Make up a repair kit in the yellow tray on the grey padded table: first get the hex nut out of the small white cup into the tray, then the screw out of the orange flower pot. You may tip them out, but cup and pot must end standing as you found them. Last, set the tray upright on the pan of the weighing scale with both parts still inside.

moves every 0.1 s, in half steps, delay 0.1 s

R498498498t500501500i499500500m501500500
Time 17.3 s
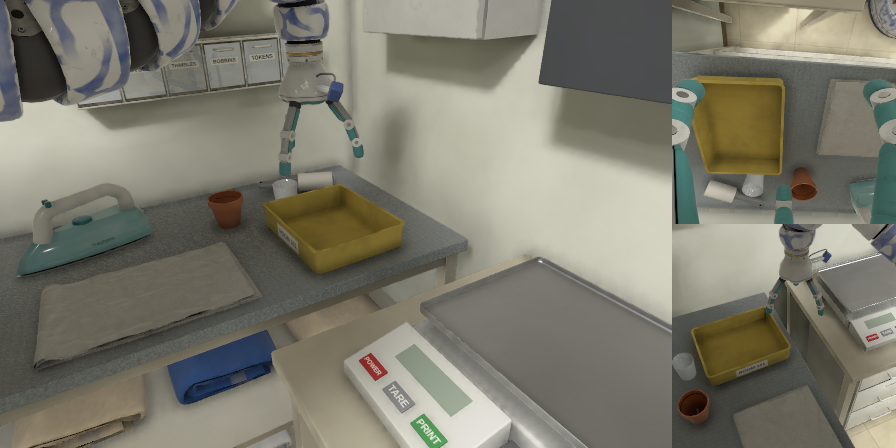C527 R485560435500600500400500496142t500418647i571541647m429541647e457497376

R493490509504502498500t500512500i490494500m510494500e502502502
R485480527509504495500e504506502
R475468552515506489500t500510499i491495499m509495499e504514502
R465458573522506484500t500507499i491495499m509495499e501522512
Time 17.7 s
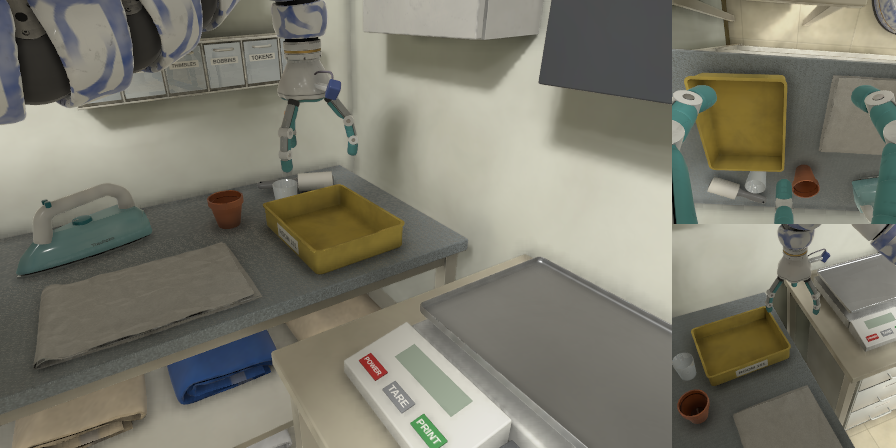C527 R484559437501600502400502497126t500429647i561535647m439535647e457498376

R455448590528508481500t500506500i490495500m510495500e486520523
R450440602532510479500t500505500i490494500m510494500e463510531
R448438608534512479500t500506500i490494500m510494500e440500537
R447436612534512479500t500507500i496497500m504497500e426496537
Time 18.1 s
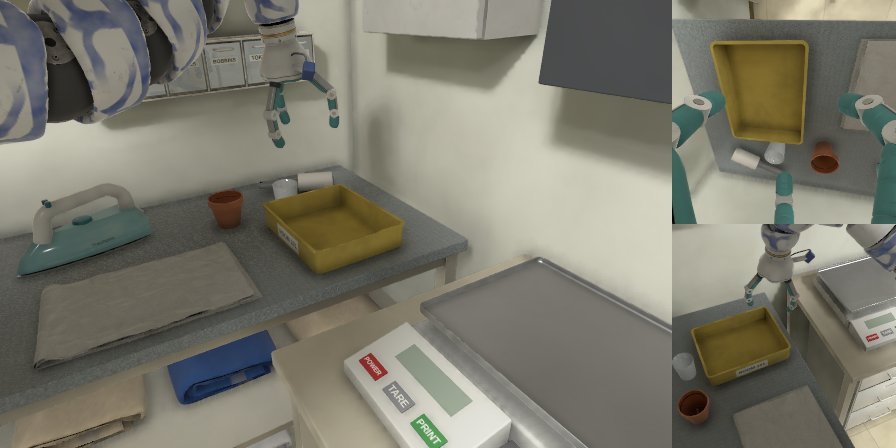C527 R478551453513598516401512503104t500437647i550529647m450529647e455500379

R445438611536510477500t500508500i496498500m504498500e415494544
R447436614536510475500i499500500m501500500
R447436612536512475500i489494499m511494499
R447436614536512475500t500502500i499499500m501499500
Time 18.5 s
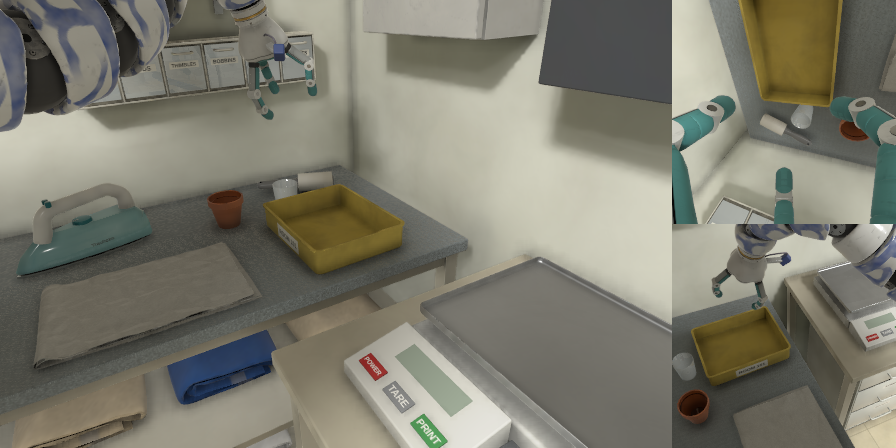C527 R470541472526591533403523512091t500445646i546527647m454527647e442499386

R449438610534512475500t500501500i498499500m502499500
R450442604532510477500t500502500i504502500m496502500
R455448592530508479500t500502500
R463454577526508482500
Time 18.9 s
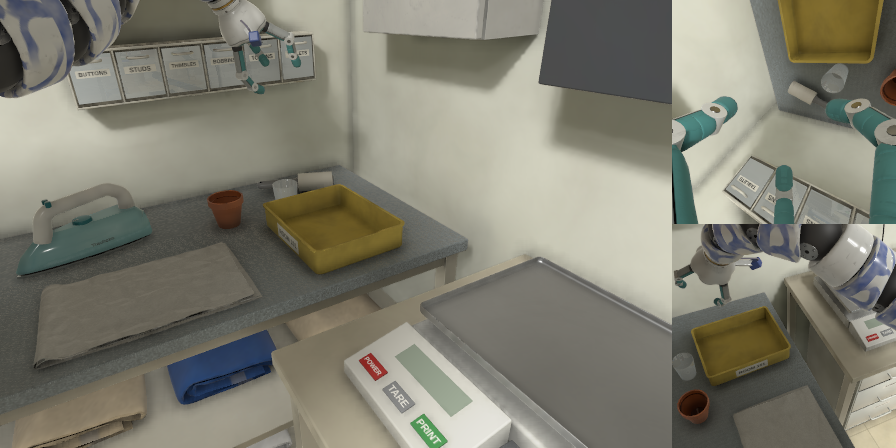C527 R463531490538580546408531523086t500447646i543525646m457525646e425497395

R471470553517506486500
R483484529
hold
hold
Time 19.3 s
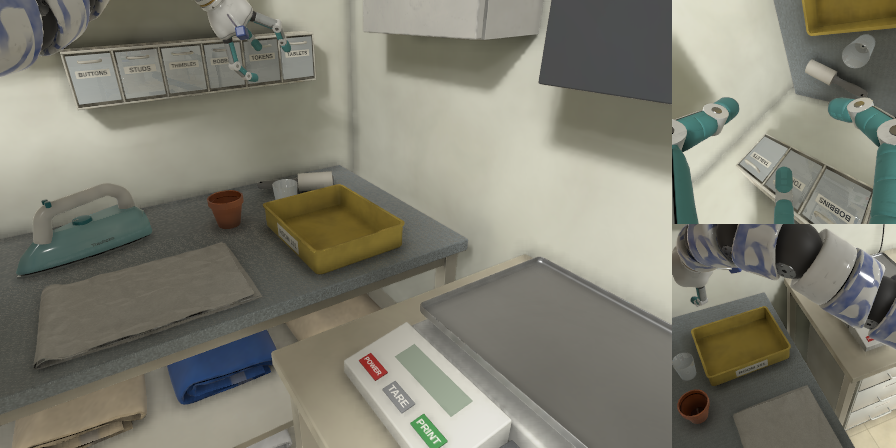C527 R459526499545573552411534529088t500448646i544526646m455526646e414495400

hold
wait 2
R498496498
R498494496
R496494496
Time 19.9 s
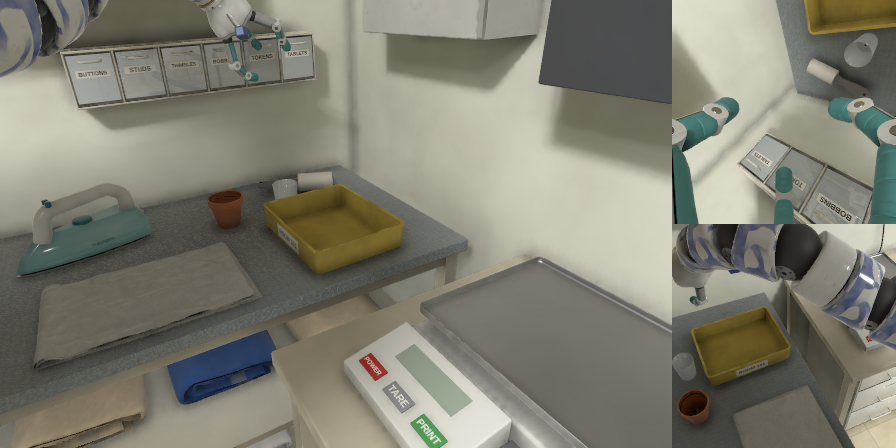C527 R459526499546572552411535529088t500448646i545526646m455526646e413495400

R496494496
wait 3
R498498498
R498506498e500508500
R498516498e500518500
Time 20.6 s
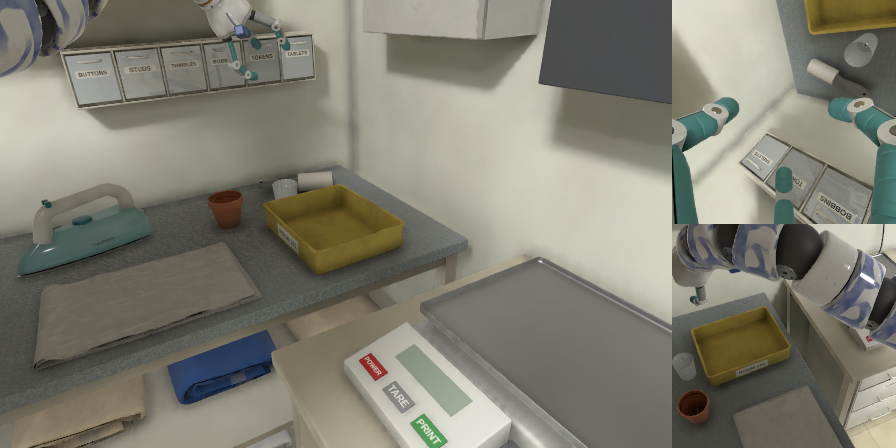C527 R459525499546572552411535529088t500448646i545526646m455526646e413495400

R498528496e500530500
R498538498e498540500
R498548498e498550500
R496558498e498558500
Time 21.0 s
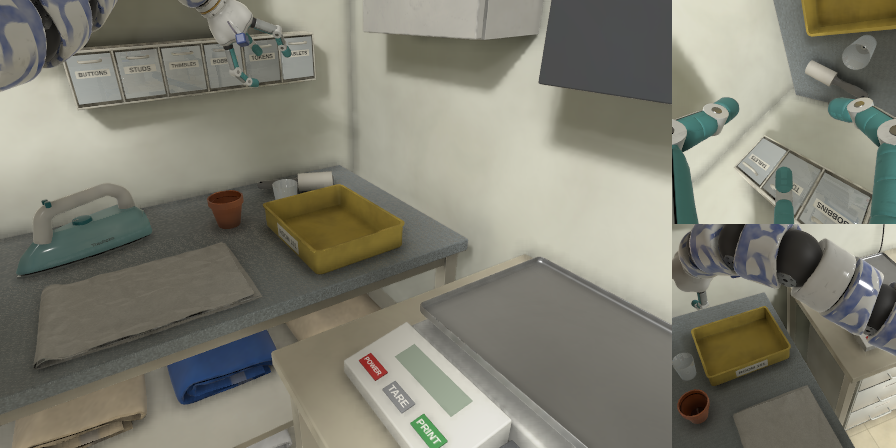C527 R459530499546572552411535529088t500448646i545526646m455526646e413499400

R498562498e500560498
R496556498e500556498
R498548498e500550500
R498546498e500548500
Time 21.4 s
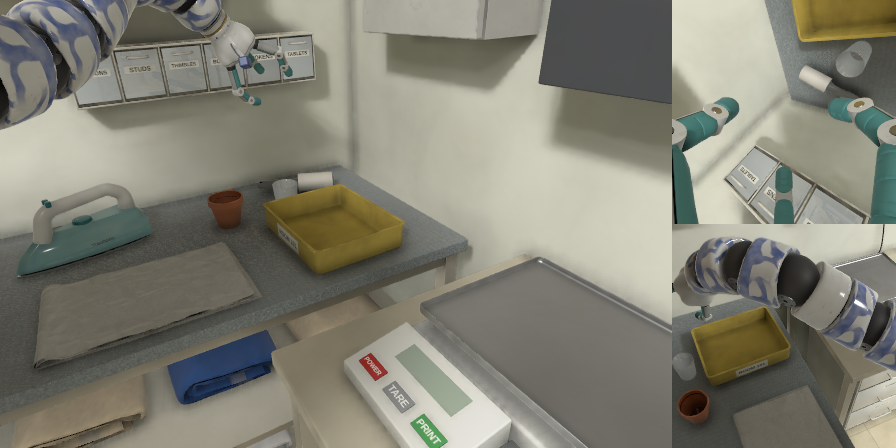C527 R459540499546572552411535529088t500448646i545526646m455526646e413508400

R498542498e498546500
R498546498e498550500
R496550498e498554500
R498552498e498554500
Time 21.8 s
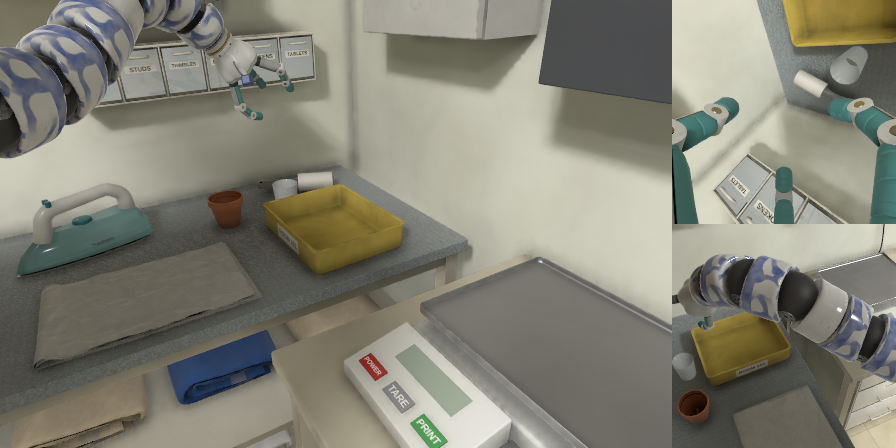C527 R459546499546572552411535529088t500448646i545526646m455526646e413516400

R498554498e498554500
R498552498e500554500
R498550498e500552500
R498548498e500550500
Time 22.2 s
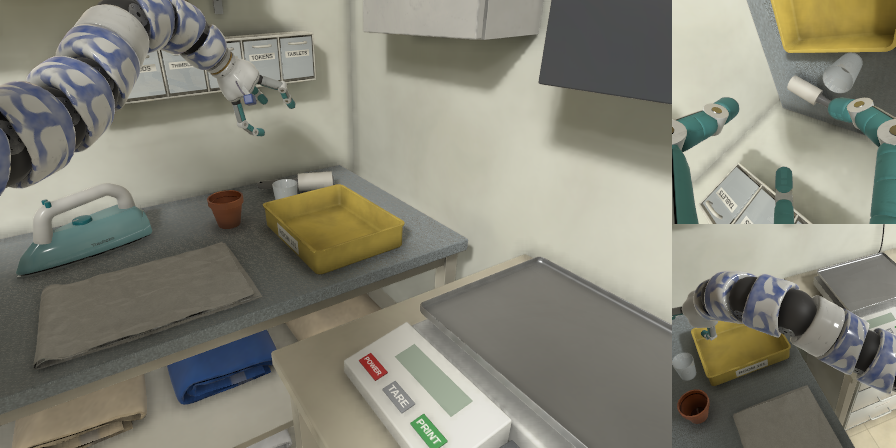C527 R459557499546572552411535529088t500448646i545526646m455526646e413525400

R498544498e498546500
R496544498e498546500
R496540498e498544500
R498542498e498546500
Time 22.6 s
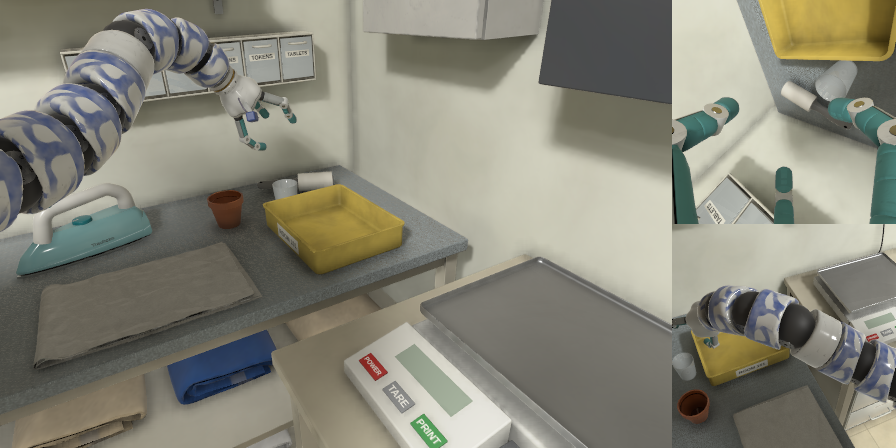C527 R459564499546572552411535529088t500448646i545526646m455526646e413533400

R498550498e500552500
R498548498e498548500
R498544498e500546500
R498540498e498542500
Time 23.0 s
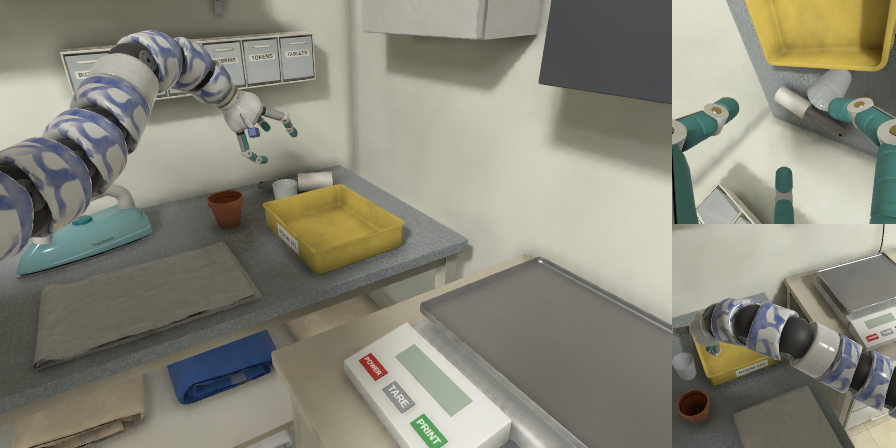C527 R459572499546572552411535529088t500448646i545526646m455526646e414541400

R498540498e500544500
R498540498e498544500
R498544498e498548500
R498550498e498552500
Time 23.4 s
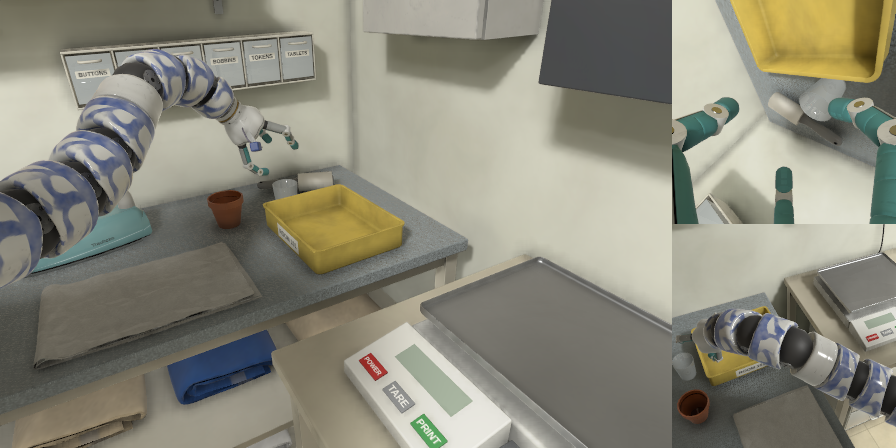C527 R459579499546572552411535529088t500448646i545526646m455526646e414548400

R498550498e498552500
R498546498e500550500
R498538498e498544502
R498526498e498534502
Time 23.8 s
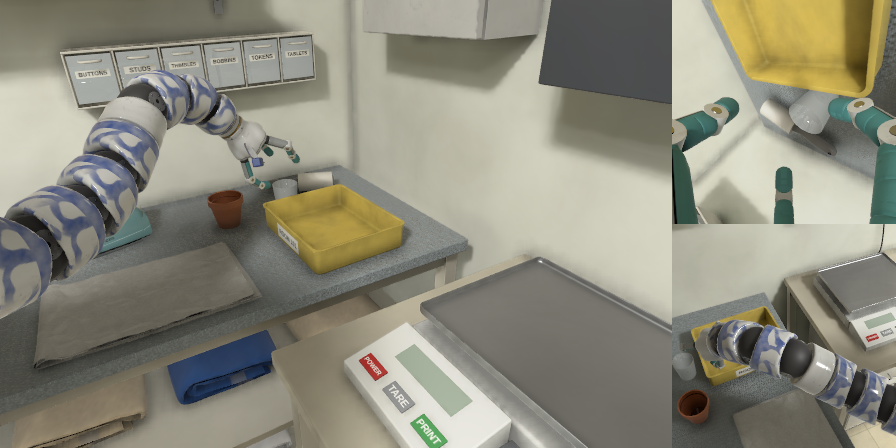C527 R459588499546572552411535529088t500448646i545526646m455526646e413556400

R498516498e498522500
R498504498e498508500
Re500504500
hold
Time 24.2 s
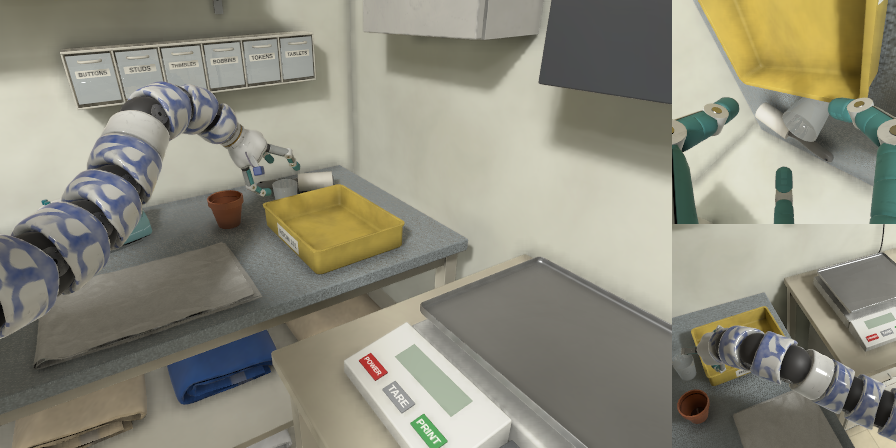C527 R459591499546572552411535529088t500448646i545526646m455526646e413561400

hold
hold
R491506513
R481512532502500500500
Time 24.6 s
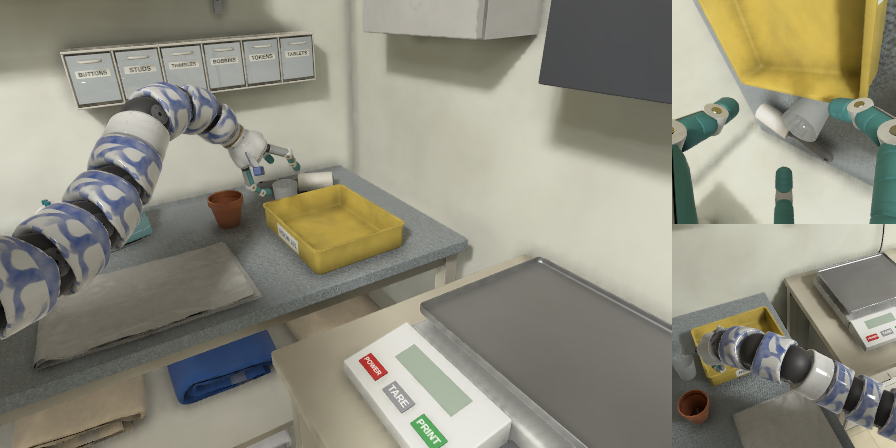C527 R459592499546572552411535529088t500448646i545526646m455526646e413561400

R471524553
R468536565e459478554
R478546566e476486558
R492554564e497490556
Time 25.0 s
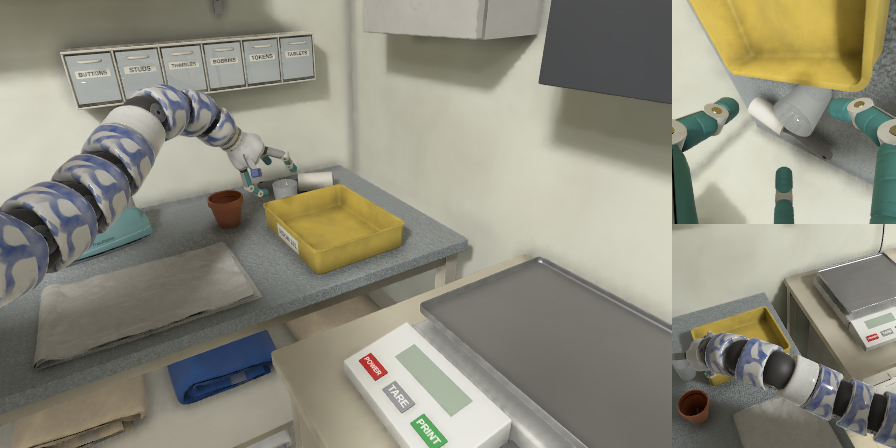C527 R455596508546572553411534530088t500448646i545526646m455526646e408558405

R507560553500498500500e509484549
R516564542e516478542
R515558530
R514556519t500505500i496498500m504498500
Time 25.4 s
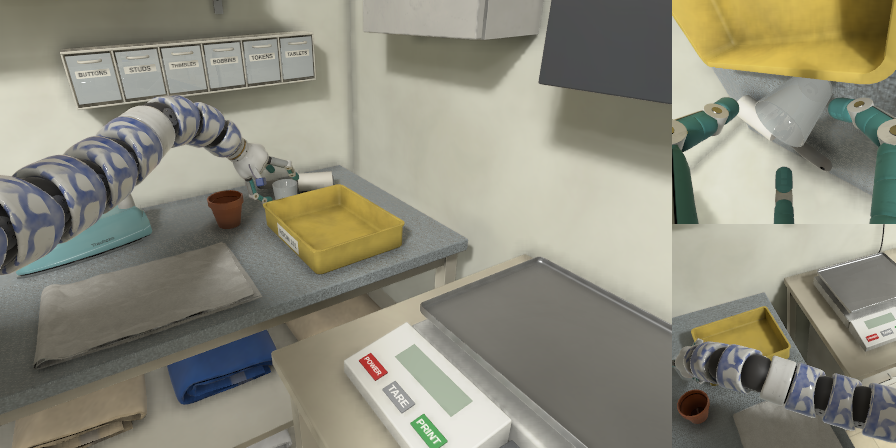C527 R456605517546572552411535530088t500448646i545526646m455526646e407555414

R509542513t500503500
R508532505t500503500
Rt500503500i496498500m504498500
R500506500t500502500i499499500m501499500
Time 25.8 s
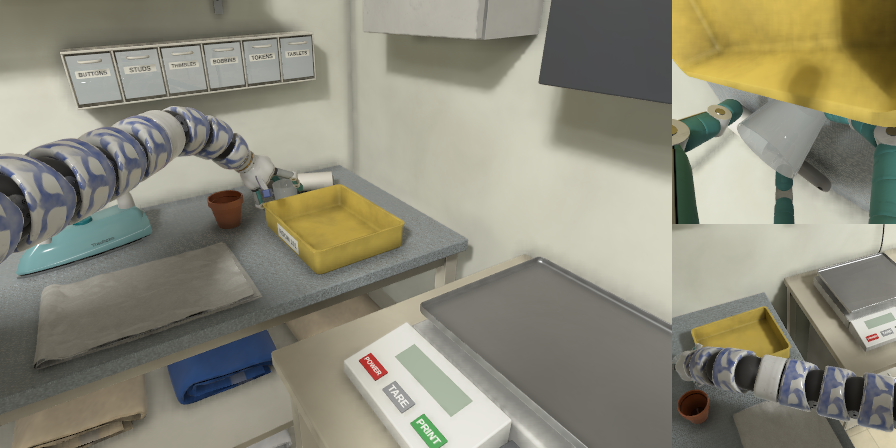C527 R458612519545572553411535529081t500451647i541524646m459524646e410553417

hold
Rt500504500i496498500m504498500
Rt500505500
R498498496t500505500i496498500m504498500
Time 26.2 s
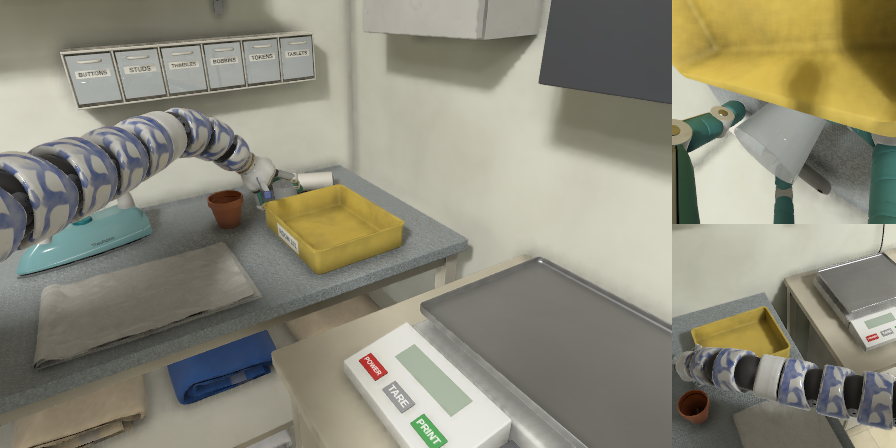C527 R458613520545572553411535529076t500454647i540523646m460523646e411553418

Rt500505500i496498500m504498500
Rt500505500i496497500m504497500
Rt500501500
Rt500502500
Rt500506499i493496499m507496499
Rt500510497i489494497m512494497
hold
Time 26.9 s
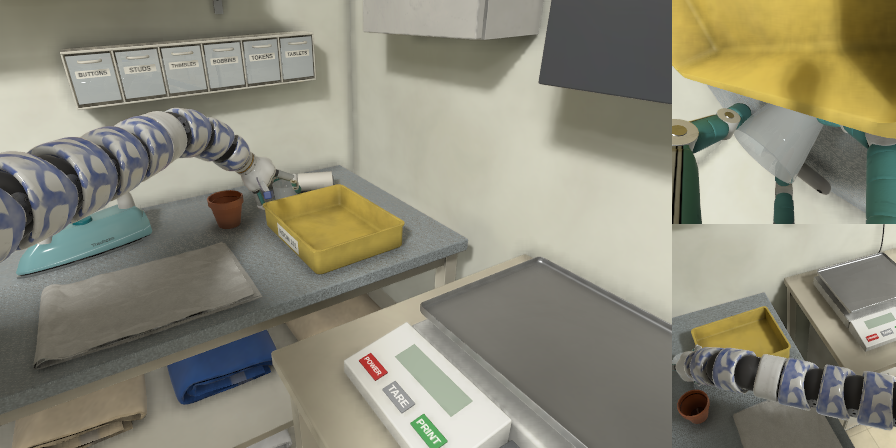C527 R458613519545572553411534529065t500459647i535520647m465520647e411553418

Rt500509498m511493497
hold
Ri492495498
hold
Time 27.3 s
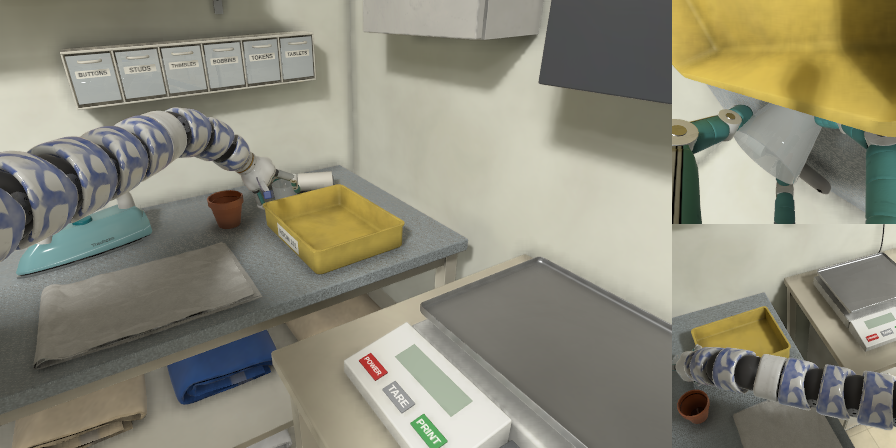C527 R458613519545572553411534529062t500461646i533519646m466520646e411553418

hold
R498480498
R498460496
R498436496500500498500m509492497
R503422492500500496500i496498499m508490497
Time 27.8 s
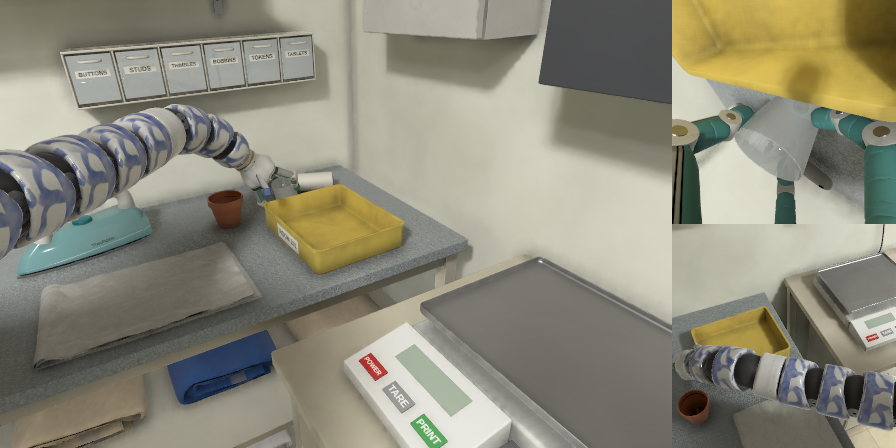C527 R458612519545572553411534529059t500461646i530518645m467521646e410552417

R507418487499500490500
R516428477496502484500
R528450462490504475500
R536468455489504467500m508489497
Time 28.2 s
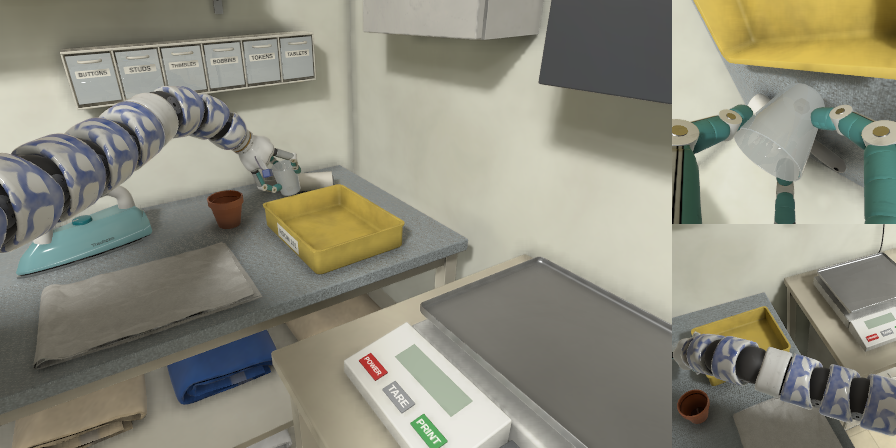C527 R460599517549570552413540529059t500461646i530518645m467521646e409549416

R545484444488506459500
R550492440488506455500
R552496439486506453500
R554500437486506453500
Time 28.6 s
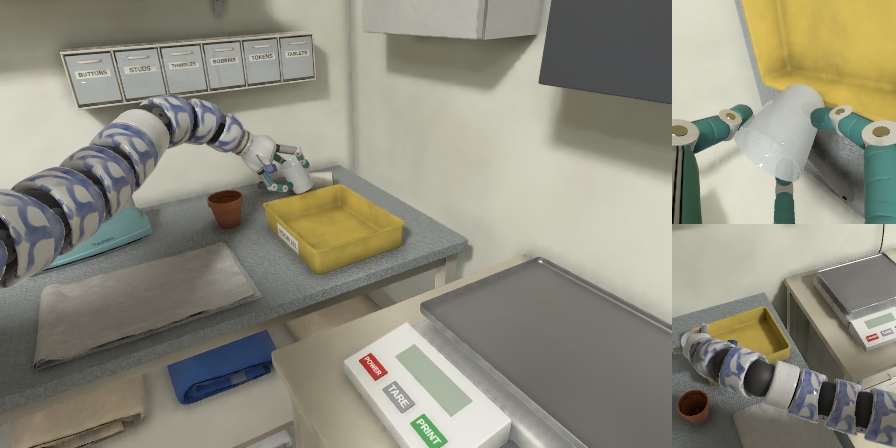C527 R468596509564561546424559527059t500461646i530518645m467520646e406558412

R554498437486506453500
R554504435486506453500i497499500m507489497
R552502437486506453500
R552500439486506453500
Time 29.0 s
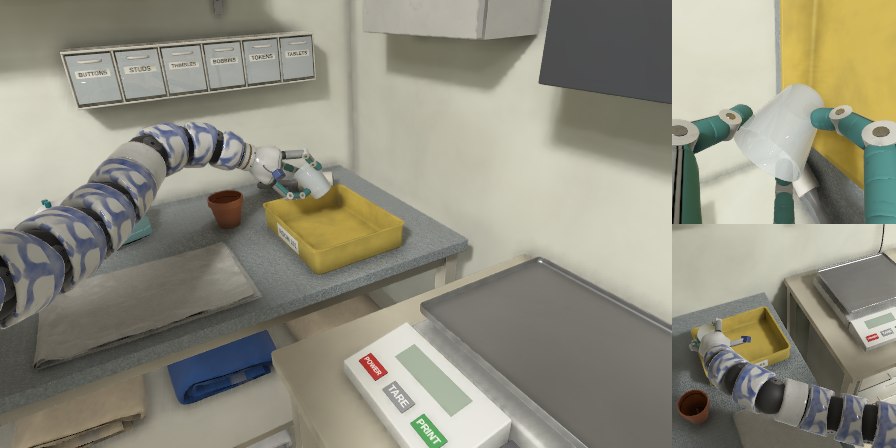C527 R477596500578548540440576524059t500461646i530518645m466520646e405571407

R554500437486506453500
R554498439486506454500i499498500
R552502439486506456500
R550504442488506459500
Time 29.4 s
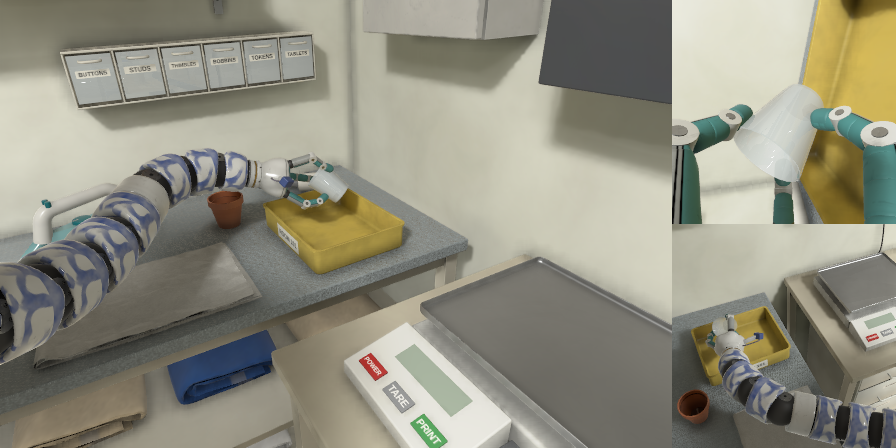C527 R487596489590527534466592518059t500461646i529518646m466519646e406582401

R541500452489504463500
R532500459491504469500
R521498472
hold
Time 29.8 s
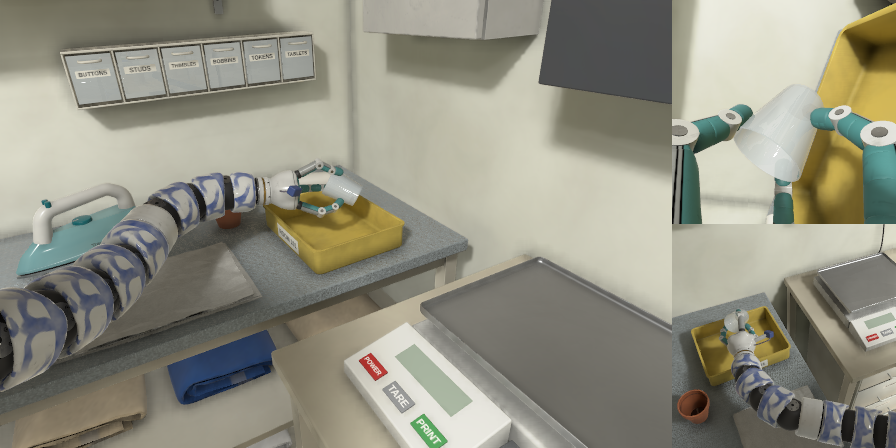C527 R494596481594511531485598513059t500461646i529518646m466519646e409592395

R503496494
Ri500498500m509490497
hold
R498496498
R498496498490498495500
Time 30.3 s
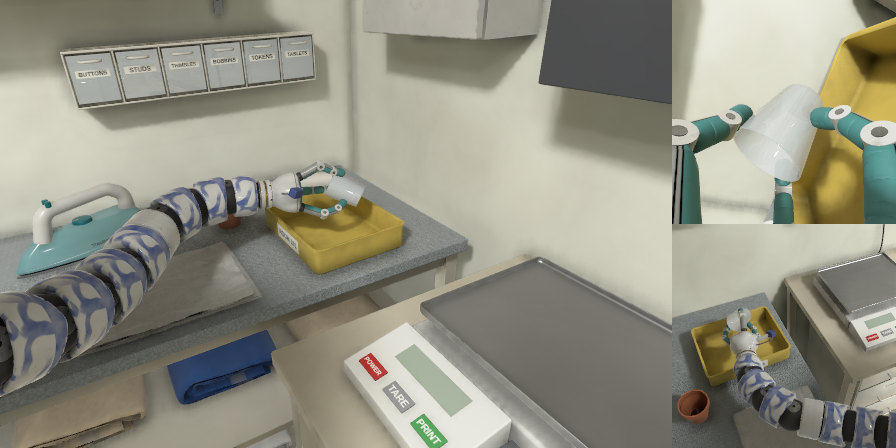C527 R495596480595509530487598512060t500461646i530517646m466519646e410593394

R498496498475498492500
R498496498451496483500
R496496500430494477500
R498498498412492472500
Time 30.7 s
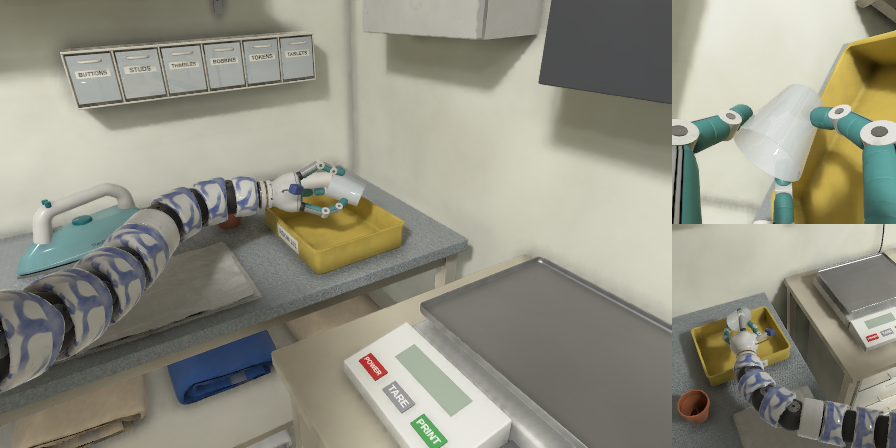C527 R495596480595508531491600501060t500461646i530517646m466519646e409592394

R498498498399490468500
R499498494393490466500
R496496496393492466500
R494500497397492468500
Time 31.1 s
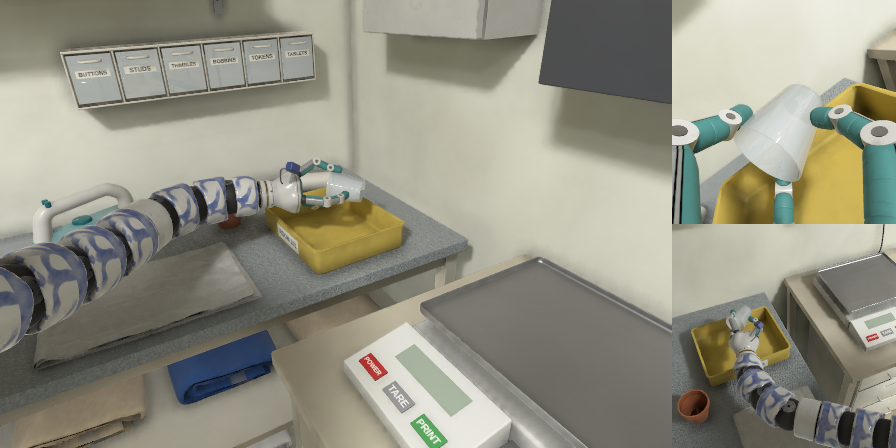C527 R495596480595508531506590458060t500461646i530517646m466519646e404583397

R496498498404492471500
R496500498412492474500
R496496500424492477500
R498498498432494479500
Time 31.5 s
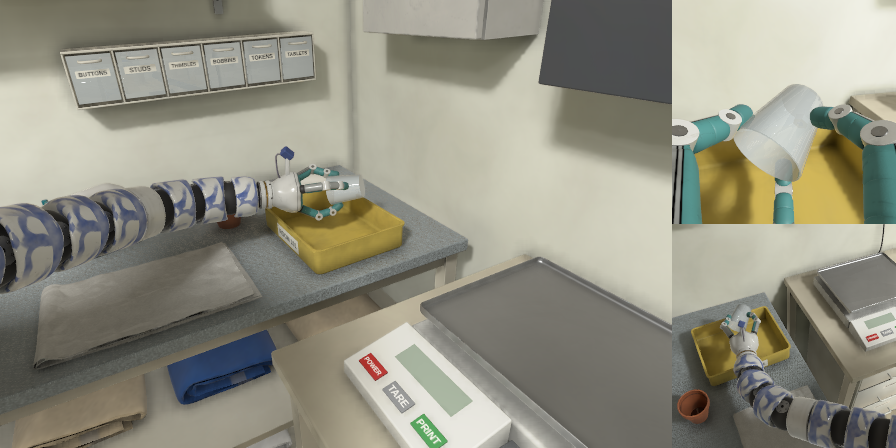C527 R495596480595508531523551417060t500461646i530517646m466519646e399573400

R498494498443496483500
R498496498451496485500
R500498496461498488500
R500496498473498491500
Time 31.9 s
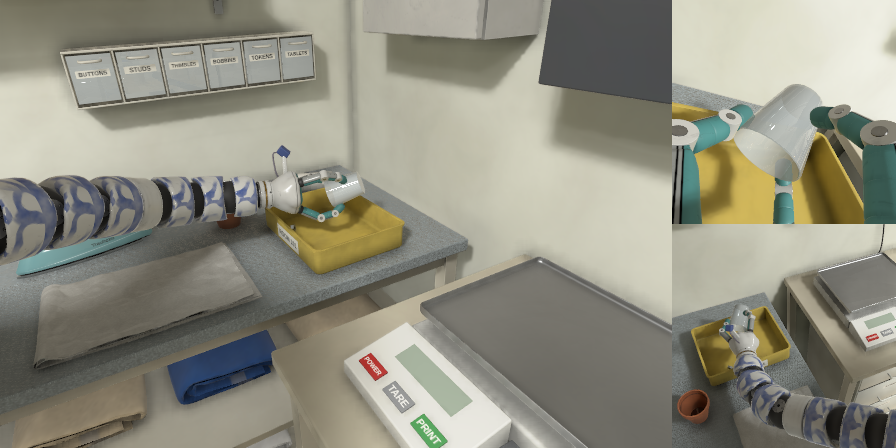C527 R495596480595508531530510405060t500461646i530517646m466519646e398568403

R498496498484498495500e503482506
hold
hold
hold
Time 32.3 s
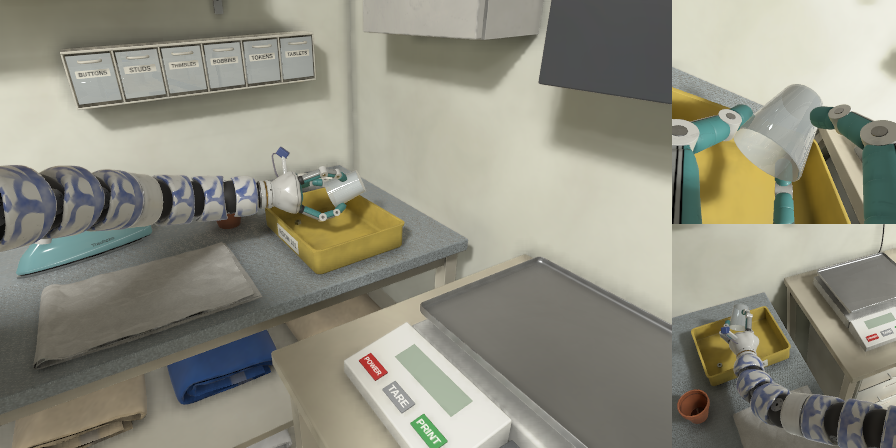C527 R495596480595508531531497405060t500461646i530517646m466519646e399565404

hold
R498496498521502508500
R498496498545506514500i499500500
R498496498572508523500
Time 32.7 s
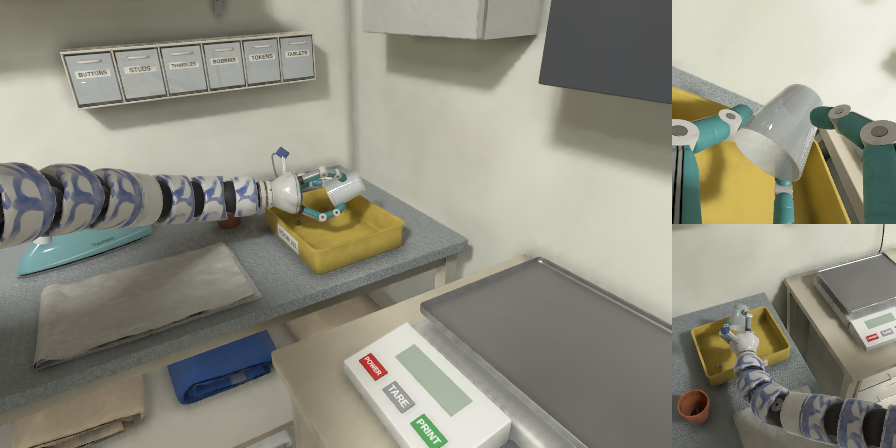C527 R495596480595508531531497405060t500461646i530517646m466519646e399564404

R500498498590508529500
R498498498605508532500
R498496498615510535500
R498498498619510537500
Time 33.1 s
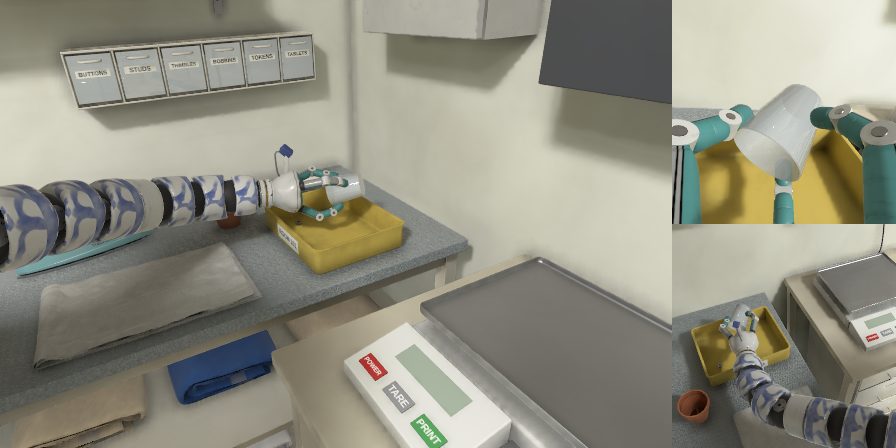C527 R495596480595509531524544414060t500461646i530517646m466519646e399571401

R496498500619510537500e537584471
R496498500615510535500
R496502498607510534500
R498502496595508531500
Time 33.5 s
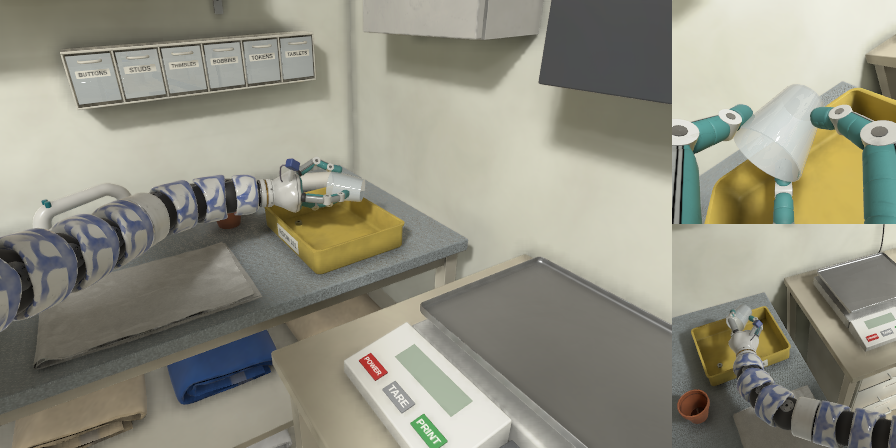C527 R495595480595509530505591460060t500461646i530517646m466519646e403583397

R496500496584506526500
R492498503558506524500
R480494516534502523500
R469490529517500528500
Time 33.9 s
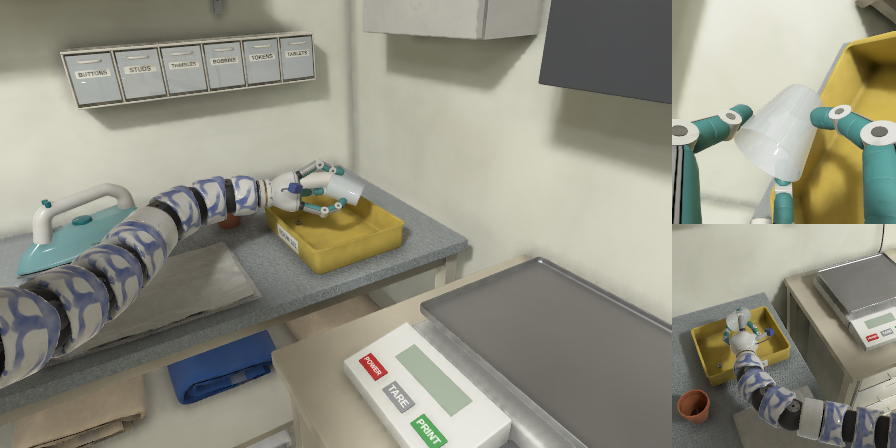C527 R494596481595510531488599507060t500461646i530517646m466519646e409592394

R458490540511498533500
R449488547510498541500
R445488555510498545500
R442484557509498549500
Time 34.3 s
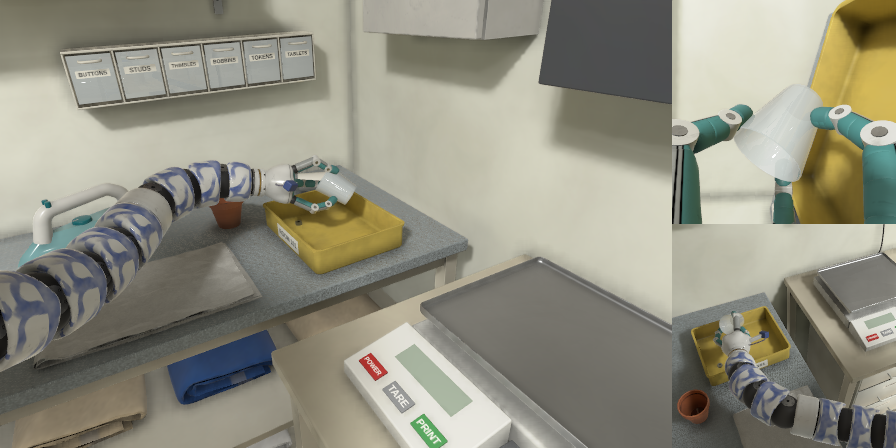C527 R489596486592523532471594516060t500461646i530517646m466519646e406584399

R442488557509498549500
R442486557511498549500
R442488557511498549500
R442486559511498549500
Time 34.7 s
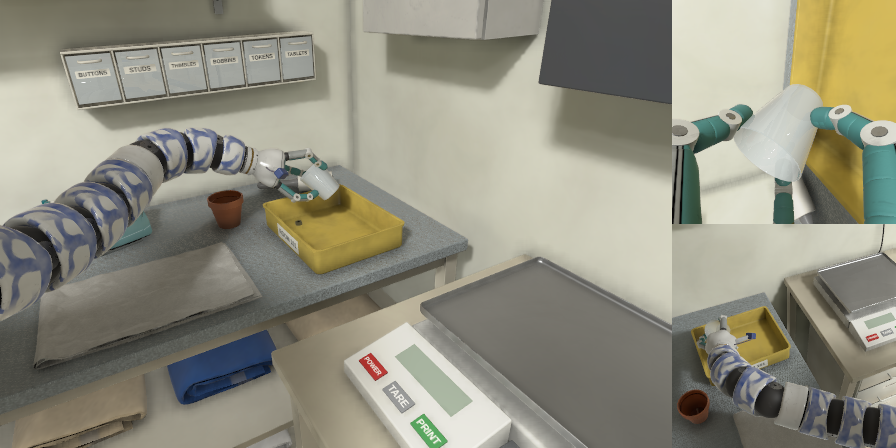C527 R480595496582545535447582521060t500461646i530517646m466519646e403568407

R442490557511496549500e510396541
R443488555512496547500e517400538
R447488553510496545500e524398538
R451490552510498545500
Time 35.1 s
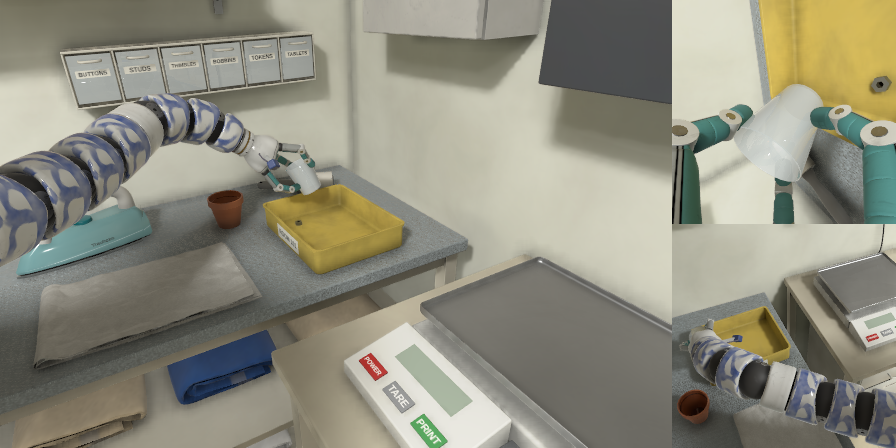C527 R471594505569561538429566524060t500461646i530517646m466519646e403552414

R449496551510496545500
R453504546510498541500
R460522536509498535500
R473544526506498525500
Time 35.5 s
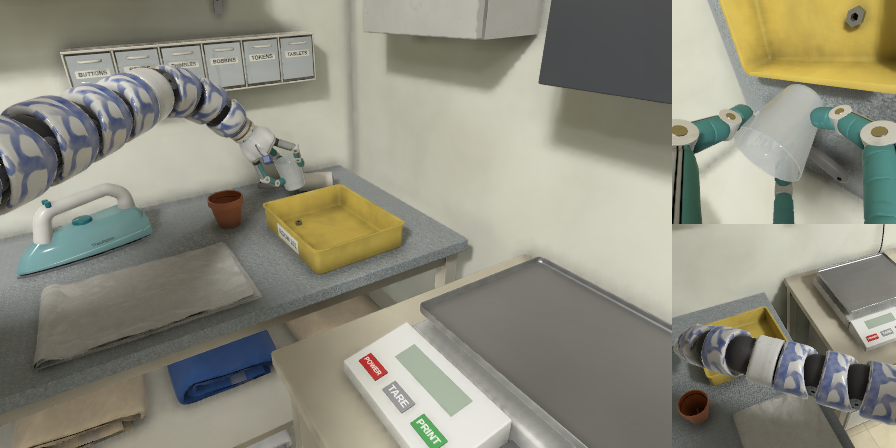C527 R462595515550575543414543527060t500461646i530517646m466519646e409535419

R483566514502498516500
R491578505501498510500
R494578497
R498562496
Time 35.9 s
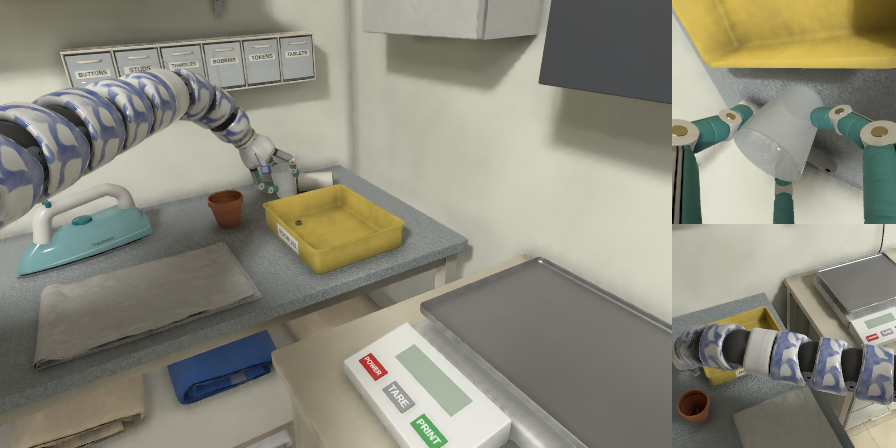C527 R458603519541579545409532527060t500461646i530517646m466519646e415537422

R496540496m509491498
R499522494t500504499m504495499
R497512494t500499500i501500500m499500500
Rt500497500i502501500m498501500
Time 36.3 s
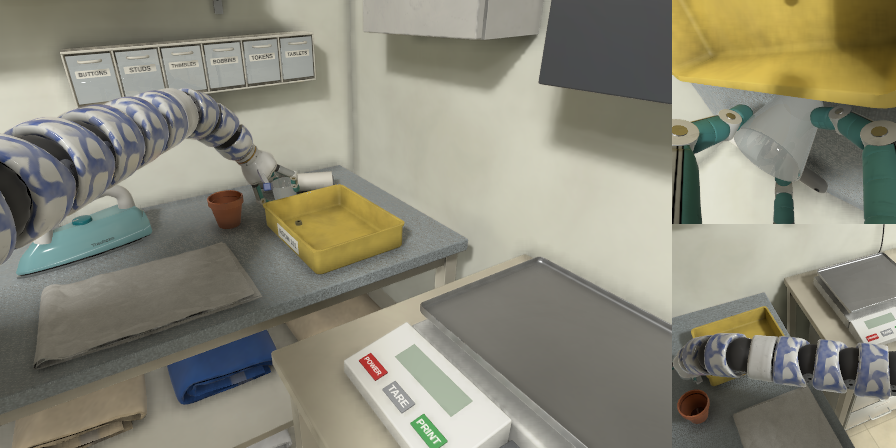C527 R458612519540579546409531527060t500461646i530517646m466520646e419543421

Rt500496500i504503500m496502500
Rt500489500i513508500m490506500
Rt500489500i513507500m490506500
Rt500493500m494504500
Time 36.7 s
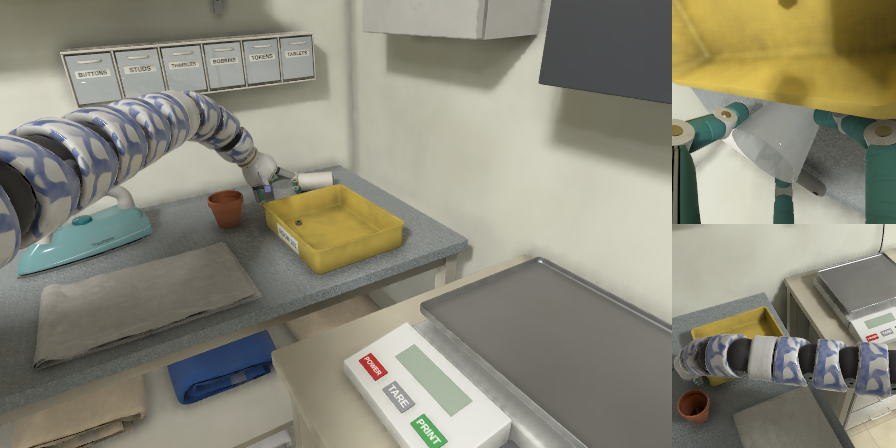C527 R458613519540579546409531527067t500457646i533519646m463521646e419543421

Ri505503500
hold
hold
hold
R497486494e497466506
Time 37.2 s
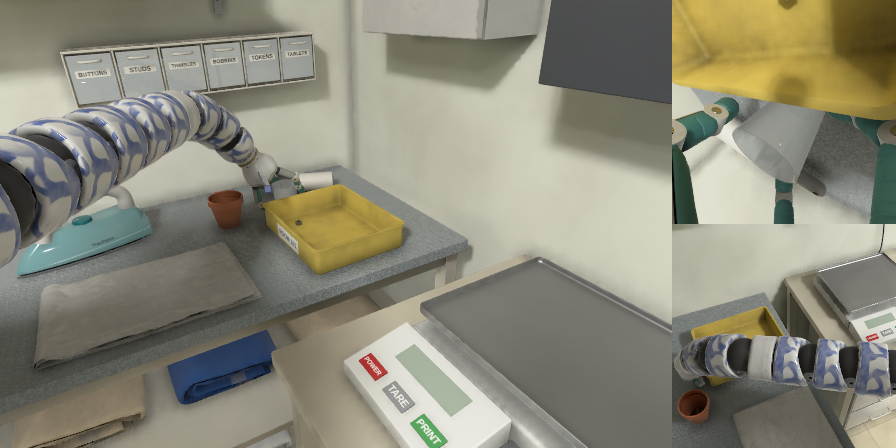C527 R458613519540579546409531527088t500448646i545526646m455526646e419543421

R495474491
R491464489
R486454483
R486444481502502500500
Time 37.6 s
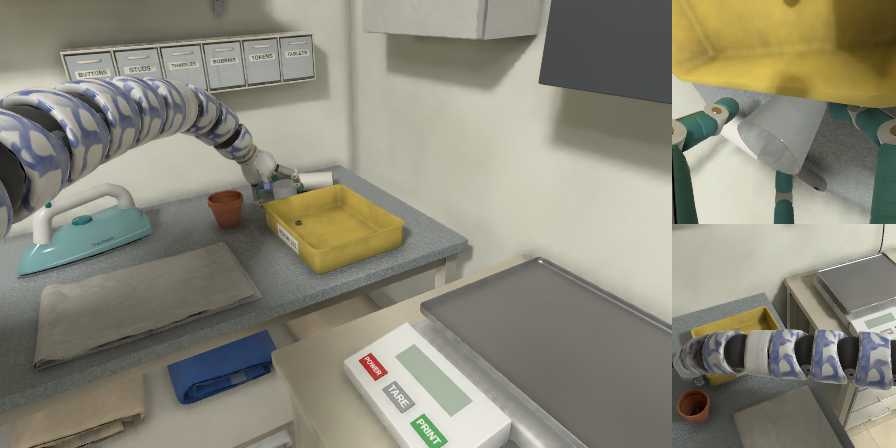C527 R457611518540579546409531527088t500448646i545526646m455526646e418534422

R480438478502504502500t500492500i507504500m493504500e473416493
R474434473503510506500e471422491
R469442471507516515500e469440485
R466452473510524521500e468462481
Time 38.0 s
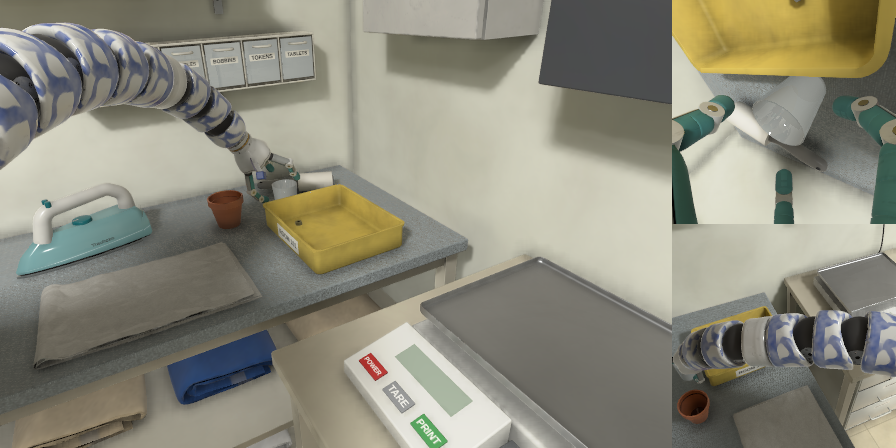C527 R455602515540579546409529528099t500442647i549529646m451529646e415519422

R464472473512530525500e462492478
R466484475512534525500e456520480
R468486477513536527500e452536475
R470486477513538527500e452550477
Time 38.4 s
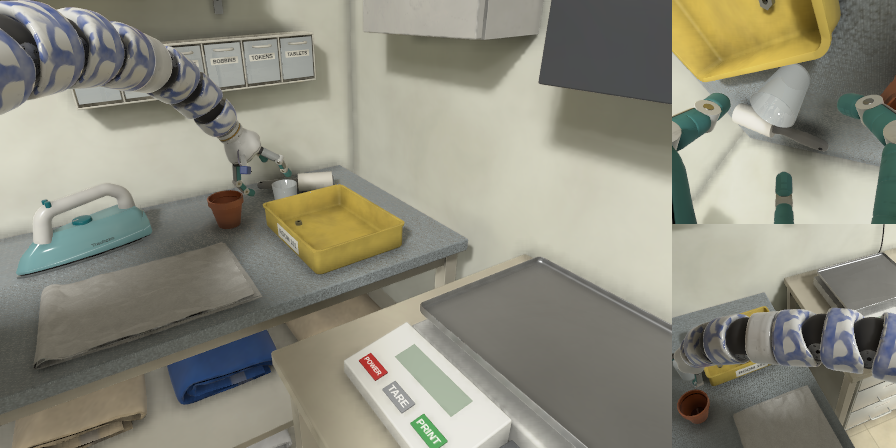C527 R450597511536581545411515543103t500440646i551530646m449530646e410514418

R468490475513540529500e448564473
R468490477513538527500
R466486479515538528500
R466486479515538528500
